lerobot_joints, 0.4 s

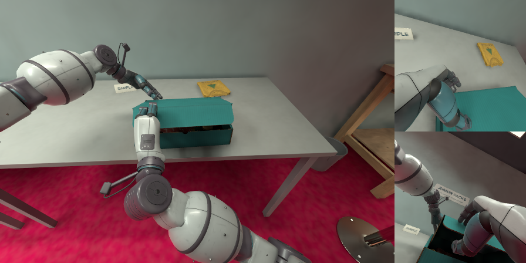R joints 56 9 -57 127 123 71 -120, 660 115 162, 89 9 -44, 45 -10 89, 53, tips 21 21 153, 30 94 154, 6 96 155. L joints 115 36 -78 63 108 -67 46, 925 131 117, -40 -70 -60, -85 2 53, 85, tips 22 -4 153, 30 -113 154, 6 -104 154. Torso joints 334. Base. Head -5 42. Camera 247 -7 490, 74 -7 -67, -9 -100 0
{"right_j1.pos": 56.4, "right_j2.pos": 9.4, "right_j3.pos": -56.6, "right_j4.pos": 127.3, "right_j5.pos": 123.3, "right_j6.pos": 70.8, "right_j7.pos": -119.6, "right_grip.pos": 45, "right_thumb_x.pos": 21.2, "right_thumb_y.pos": 21.3, "right_thumb_z.pos": 153.0, "right_index_x.pos": 29.8, "right_index_y.pos": 94.5, "right_index_z.pos": 154.3, "right_middle_x.pos": 6.3, "right_middle_y.pos": 95.9, "right_middle_z.pos": 154.7, "left_j1.pos": 114.9, "left_j2.pos": 35.9, "left_j3.pos": -78.2, "left_j4.pos": 62.6, "left_j5.pos": 108.4, "left_j6.pos": -67.4, "left_j7.pos": 45.8, "left_grip.pos": 71, "left_thumb_x.pos": 21.5, "left_thumb_y.pos": -3.6, "left_thumb_z.pos": 153.4, "left_index_x.pos": 29.6, "left_index_y.pos": -112.8, "left_index_z.pos": 154.5, "left_middle_x.pos": 6.1, "left_middle_y.pos": -104.4, "left_middle_z.pos": 153.9, "t1.pos": 333.8, "forward.pos": 0.0, "left.pos": 0.0, "turn_left.pos": 0.0, "pan.pos": -5.1, "tilt.pos": 42.1}

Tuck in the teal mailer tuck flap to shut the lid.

{"right_j1.pos": 52.3, "right_j2.pos": 3.8, "right_j3.pos": -57.8, "right_j4.pos": 126.5, "right_j5.pos": 113.5, "right_j6.pos": 75.7, "right_j7.pos": -113.7, "right_grip.pos": 37, "right_thumb_x.pos": 21.7, "right_thumb_y.pos": 27.8, "right_thumb_z.pos": 153.0, "right_index_x.pos": 29.8, "right_index_y.pos": 90.4, "right_index_z.pos": 154.3, "right_middle_x.pos": 6.3, "right_middle_y.pos": 93.9, "right_middle_z.pos": 154.7, "left_j1.pos": 115.0, "left_j2.pos": 35.8, "left_j3.pos": -78.2, "left_j4.pos": 62.6, "left_j5.pos": 108.4, "left_j6.pos": -67.5, "left_j7.pos": 45.9, "left_grip.pos": 74, "left_thumb_x.pos": 21.1, "left_thumb_y.pos": -3.2, "left_thumb_z.pos": 153.2, "left_index_x.pos": 29.5, "left_index_y.pos": -112.6, "left_index_z.pos": 154.5, "left_middle_x.pos": 6.1, "left_middle_y.pos": -111.5, "left_middle_z.pos": 154.3, "t1.pos": 333.8, "forward.pos": -0.1, "left.pos": 0.0, "turn_left.pos": 0.0, "pan.pos": -5.2, "tilt.pos": 41.9}
